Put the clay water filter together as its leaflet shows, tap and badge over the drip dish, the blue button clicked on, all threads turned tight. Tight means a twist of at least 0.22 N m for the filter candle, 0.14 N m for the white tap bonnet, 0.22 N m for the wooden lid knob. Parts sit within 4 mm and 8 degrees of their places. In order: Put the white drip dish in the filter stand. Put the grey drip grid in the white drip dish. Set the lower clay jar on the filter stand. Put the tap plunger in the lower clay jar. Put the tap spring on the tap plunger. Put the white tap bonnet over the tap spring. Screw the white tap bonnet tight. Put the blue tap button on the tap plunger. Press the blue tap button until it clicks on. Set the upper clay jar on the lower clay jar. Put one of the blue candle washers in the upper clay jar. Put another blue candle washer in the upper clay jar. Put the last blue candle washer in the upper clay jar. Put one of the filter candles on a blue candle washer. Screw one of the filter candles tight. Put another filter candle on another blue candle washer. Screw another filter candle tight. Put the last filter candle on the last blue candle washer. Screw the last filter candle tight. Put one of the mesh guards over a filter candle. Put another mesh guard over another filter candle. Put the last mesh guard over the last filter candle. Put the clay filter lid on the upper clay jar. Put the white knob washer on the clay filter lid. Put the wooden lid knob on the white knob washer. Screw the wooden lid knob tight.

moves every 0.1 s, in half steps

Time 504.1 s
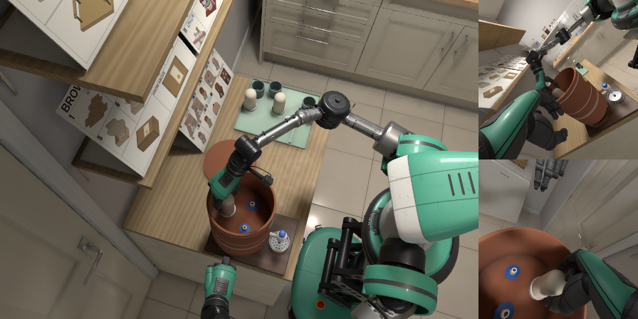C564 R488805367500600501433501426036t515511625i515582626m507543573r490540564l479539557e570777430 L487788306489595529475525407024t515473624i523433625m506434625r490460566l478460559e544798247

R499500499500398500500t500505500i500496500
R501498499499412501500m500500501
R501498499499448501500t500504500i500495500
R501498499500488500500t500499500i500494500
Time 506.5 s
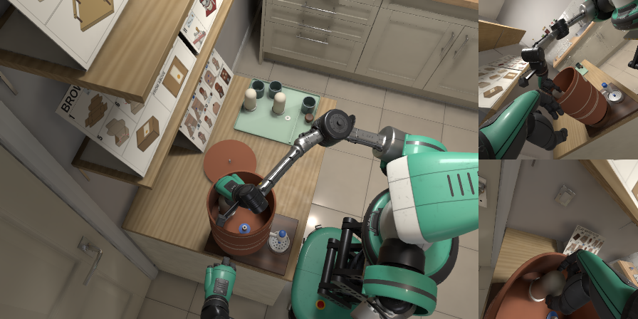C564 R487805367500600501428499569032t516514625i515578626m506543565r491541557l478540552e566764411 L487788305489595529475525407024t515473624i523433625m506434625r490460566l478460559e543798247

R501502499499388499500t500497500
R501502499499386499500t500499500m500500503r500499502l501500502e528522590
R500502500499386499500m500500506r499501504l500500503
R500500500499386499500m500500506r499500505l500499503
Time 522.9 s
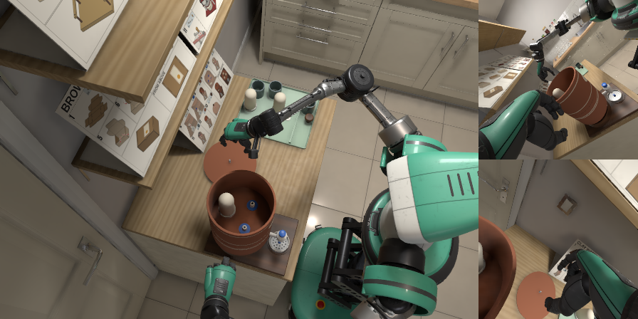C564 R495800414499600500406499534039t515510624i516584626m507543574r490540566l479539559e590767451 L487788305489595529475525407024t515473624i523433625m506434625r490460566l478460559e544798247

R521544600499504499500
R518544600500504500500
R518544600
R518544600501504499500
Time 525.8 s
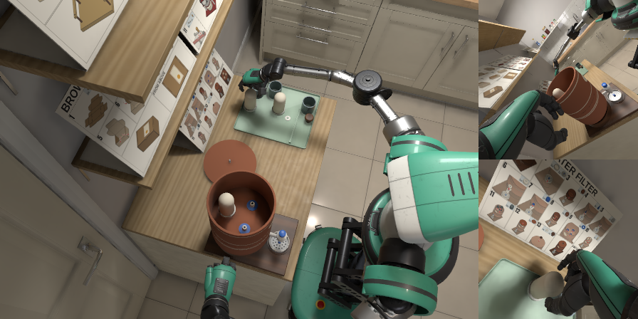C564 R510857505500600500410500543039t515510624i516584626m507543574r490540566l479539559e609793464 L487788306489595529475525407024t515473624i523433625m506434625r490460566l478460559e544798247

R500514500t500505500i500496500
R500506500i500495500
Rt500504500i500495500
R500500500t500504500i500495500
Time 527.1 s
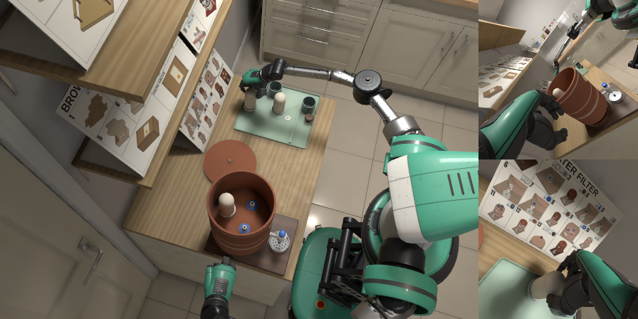C564 R509856505500600500409500542028t515516624i515574625m507543569r490540561l479540555e609792465 L487788306489595529475525407024t515473624i523433625m506434625r490460566l478460559e544798247

R499398493m500500497r500500497l500500498e514466506
R500386489
R499384476t502525495m500500497r500501498l500501498
R499390462
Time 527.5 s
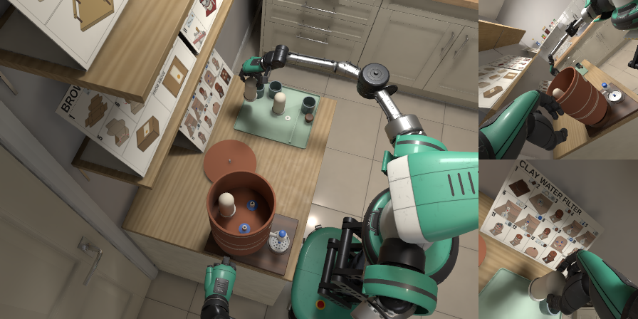C564 R509834503499600501409499542028t514516624i515575625m507543566r490540558l479540553e612785466 L487788306489595529475525407024t515473624i523433625m506434625r490460566l478460559e544798247

R497402449499488499500
R496412439499474499500m500501498r499501499l500501499
R496426431500464500500
R496434419500460500500e504480501
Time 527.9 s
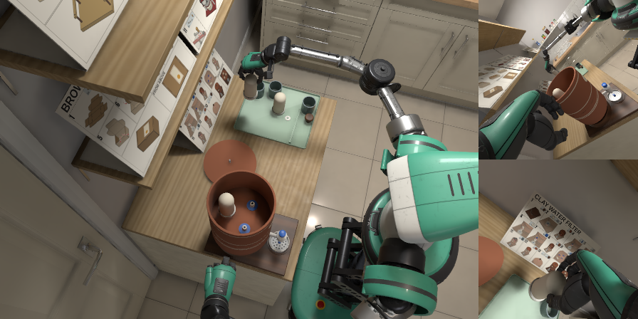C564 R509818493500600500405500531028t514516624i515575625m507544563r490541557l478541552e614780466 L487788306489595529475525407024t515473624i523433625m506434625r490460566l478460559e544798247

R496442411500460500500m500501500r500501499l500501499e501480499
R494448401499460499500e496482496
R493450397499462499500
R494452395499462499500
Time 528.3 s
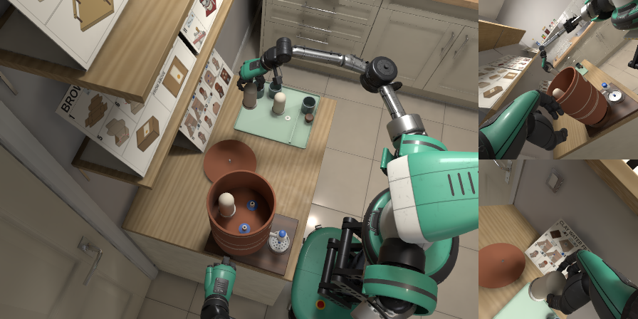C564 R508806474500600501400500504028t514516624i515575625m507545563r490542556l478542551e614777466 L487788306489595529475525407024t515473624i523433625m506434625r490460566l478460559e544798247

R494452395499460499500
R494452395499460499500
R493450394499460501500e472478486
R494450395499462501500
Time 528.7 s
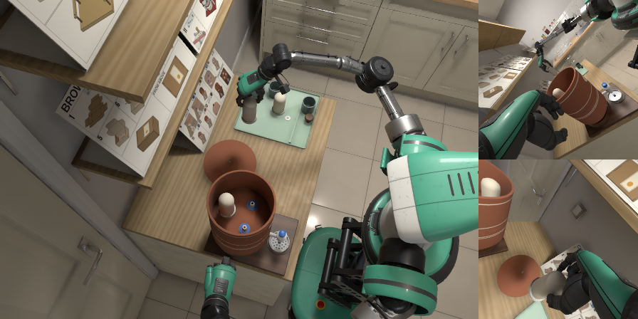C564 R507796450500600501404500473028t514516624i515575625m507545563r490542556l478542551e609774464 L487788306489595529475525407024t515473624i523433625m506434625r490460566l478460559e544798247

R494452395499462499500
R494450395499460499500
R494452395499460499500
R496452394500462500500
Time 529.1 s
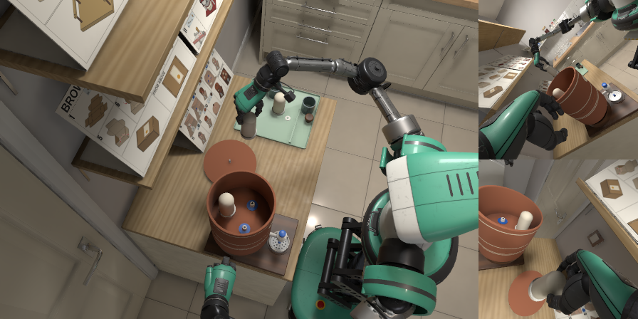C564 R506786429500600501415501447028t514516624i515575625m507545563r490542556l478542551e601770459 L487788306489595529475525407024t515473624i523433625m506434625r490460566l478460559e543798247

R496452394500462500500e452474463
R494450395500460500500e450470456
R494450395497460500500e448470451
R494454395499462499500
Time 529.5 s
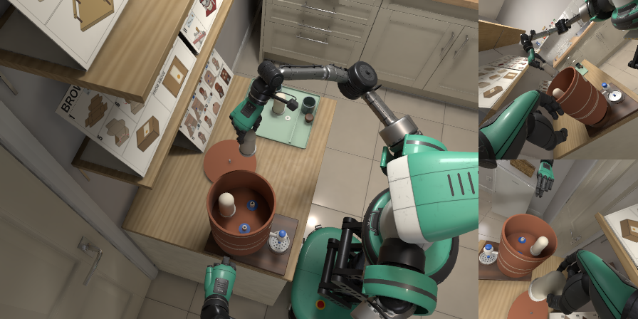C564 R505777407500600501433501426028t514516624i515575625m507545563r490542556l478542551e590764450 L487788306489595529475525407024t515473624i523433625m506434625r490460566l478460559e544798247

R494452395500462500500
R494452395500462500500
R494450395499460501500
R494452395499460501500e453468408
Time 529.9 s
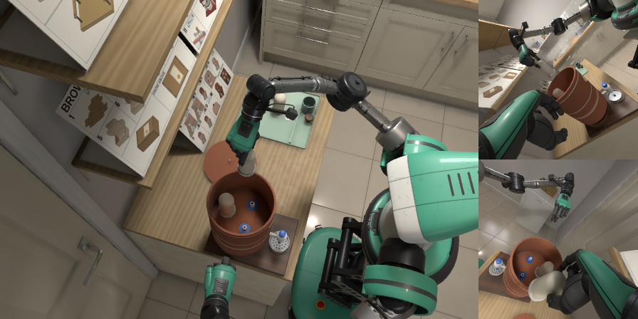C564 R503767386500600501456501410028t514516624i515575625m507545563r490542556l478542551e579759435 L487788306489595529475525407024t515473624i523433625m506434625r490460566l478460559e544798247

R496456397500462500500e459466397
R496460402500462500500e466468384
R496474411500462500500
R496492419500462500500
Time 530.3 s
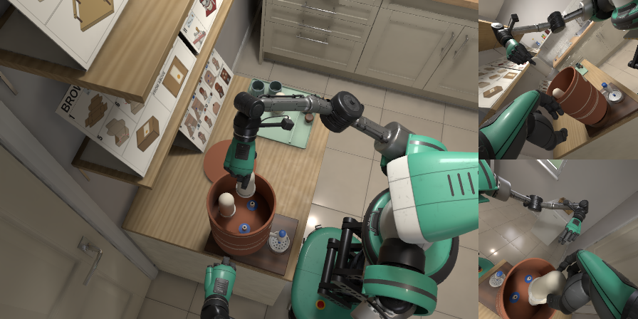C564 R503760366500600501483501402028t514516624i515575625m507545563r490542556l478542551e571753412 L487788306489595529475525407024t515473624i523433625m506434625r490460566l478460559e544798247

R497516426500468500500e487494402
R497540435500476500500e493508448
R497570455500488500500e490524518
R499596470500494500500e489538559
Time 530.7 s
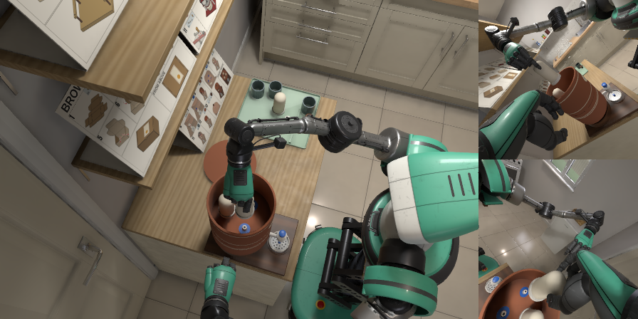C564 R502765353500600501500501400028t514516624i515575625m507545563r490542556l478542551e569754401 L487788305489595529475525407024t515473624i523433625m506434625r490460566l478460559e544798247

R500610489500486500500
R501612499499474499500
R500604500499466499500
R500590500500464500500
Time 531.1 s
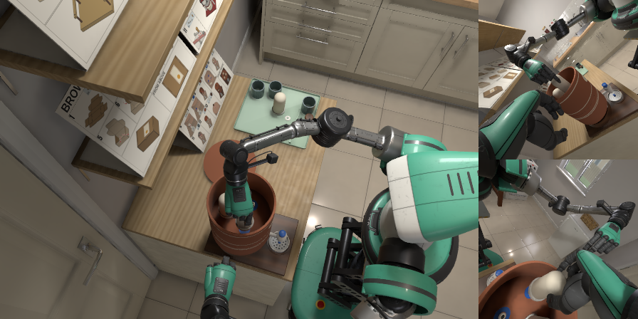C564 R502790351500600501516501401028t514516624i515575625m507545563r490542556l478542551e565766408 L487788306489595529475525407024t515473624i523433625m506434625r490460566l478460559e544798247

R501568499500464500500
R503548500500466500500
R503524500500478500500
hold
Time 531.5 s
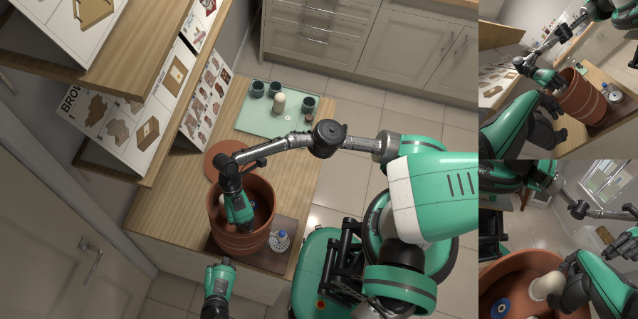C564 R502801350500600501538501407028t514516624i515575625m507545563r490542556l478542551e563771403 L487788305489595529475525407024t515473624i523433625m506434625r490460566l478460559e544798247

hold
R501498501500500500500
hold
hold
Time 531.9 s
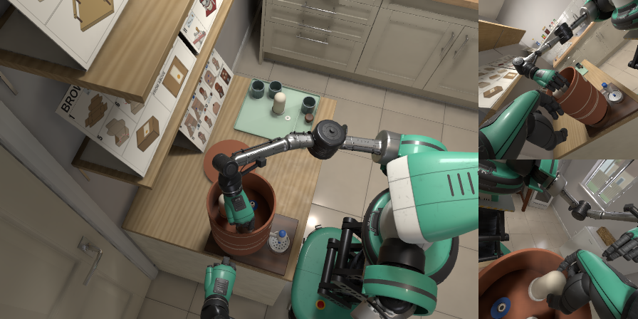C564 R502801351500600501538501408028t514516624i515575625m507545563r490542556l478542551e563772403 L487788306489595529475525407024t515473624i523433625m506434625r490460566l478460559e544798247

Rt503525495r500501500
hold
hold
R501498501
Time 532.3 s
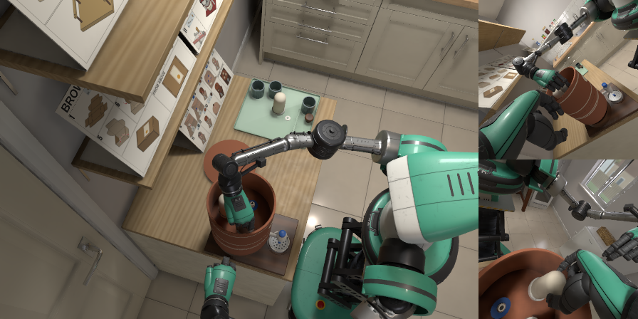C564 R502801350500600501538500408028t515516624i515575625m507545563r490543556l478542551e563772403 L487788306489595529475525407024t515473624i523433625m506434625r490460566l478460559e544798247

hold
R500502503
R500506500
R500508500
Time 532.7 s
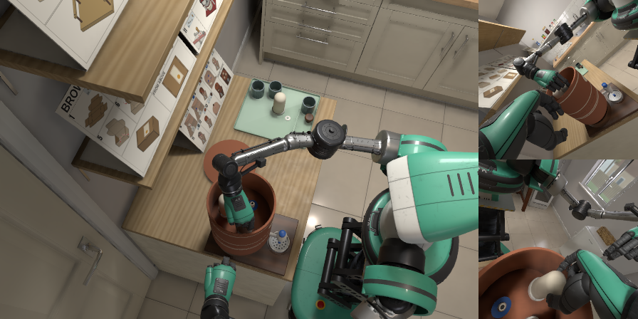C564 R502802351500600501538501408028t515516624i515575625m507545563r490543556l478542551e563772403 L487788306489595529475525407024t515473624i523433625m506434625r490460566l478460559e544798247

R503508500
R501508501
R501508501
R501508501
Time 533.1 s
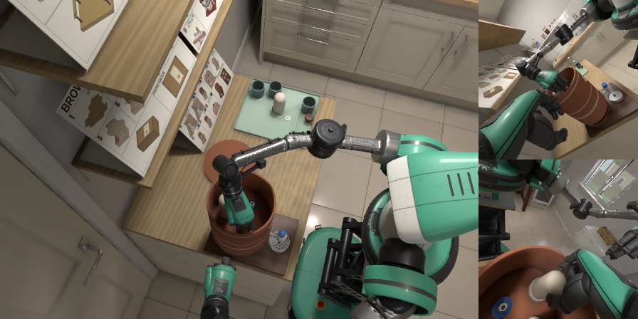C564 R502804351500600501538500408028t516516624i515575625m507545563r490543556l478542551e563773404 L487788306489595529475525407024t515473624i523433625m506434625r490460566l478460559e544798247

R500498500
hold
hold
hold
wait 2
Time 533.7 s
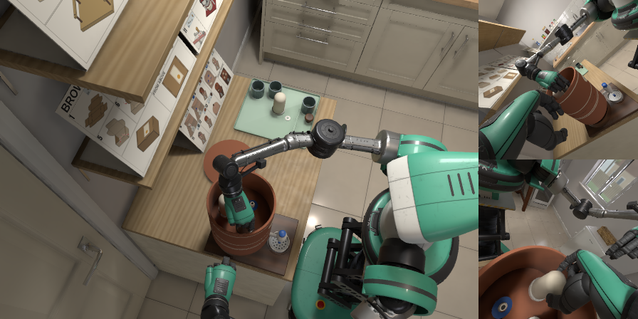C564 R502804351500600501538501408028t516516624i515575625m507545563r490543556l478542551e563773404 L487788306489595529475525407024t515473624i523433625m506434625r490460566l478460559e544798247

R500498500500506500500
R500500500500534500500t501522495i502479495
R499500501499568501500t501521496i502481496
R499500501499594501500t500520496i502482496e534486616
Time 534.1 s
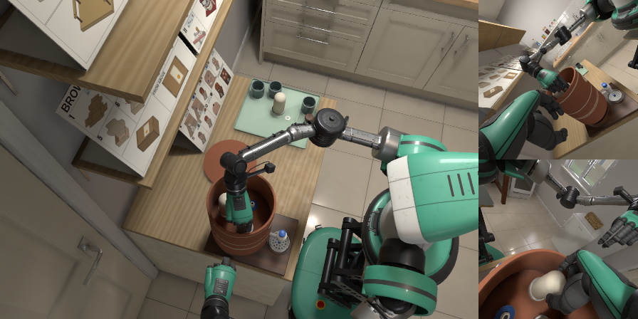C564 R502804351500600501508501400029t516516624i516575625m507545563r490543556l478542551e565774414 L487788305489595529475525407024t515473624i523433625m506434625r490460566l478460559e544798247

R499500501499606501500t500519496
R499500501499612501500i501483497
R499500501499612501500t501518497e547432549
R499500501499610501500
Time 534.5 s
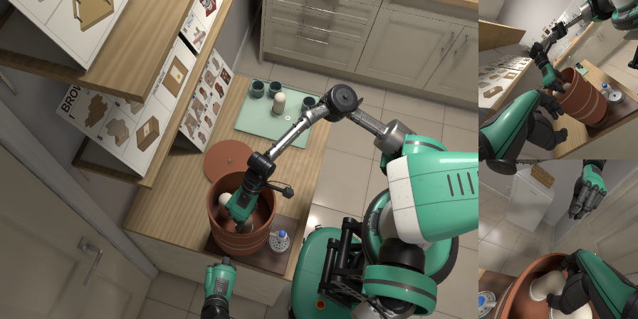C564 R502804351500600501444500417029t515517624i515575625m507545563r490543556l478542551e573765430 L487788306489595529475525407024t515473624i523433625m506434625r490460566l478460559e543798247

R499498501499608501500t501517497
R499498501500610500500
R499498501500612500500e517418432
R500498503500614500500
